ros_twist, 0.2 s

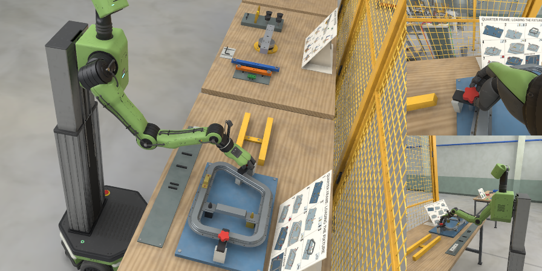R 703 -120 98, 27 44 -86, 85 -53 0, 16, tips 2 35 120, 25 68 125, 6 65 125, -10 43 56. Base. Camera 663 -1571 1403, -8 77 -63, 98 18 8

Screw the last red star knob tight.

twist: {linear: {x: 0.000, y: 0.000, z: 0.000}, angular: {x: 0.00, y: 0.00, z: 0.00}}
gripper: {position: 0.001}
thumb: {thumb_x: 0.005, thumb_y: 0.001, thumb_z: 0.000}
index: {index_x: 0.000, index_y: 0.000, index_z: 0.000}
middle: {middle_x: 0.000, middle_y: 0.000, middle_z: 0.000}
ring: {ring_x: 0.000, ring_y: 0.000, ring_z: 0.000}
cmd_vel: {linear: {x: 0.000, y: 0.000}, angular: {z: 0.00}}
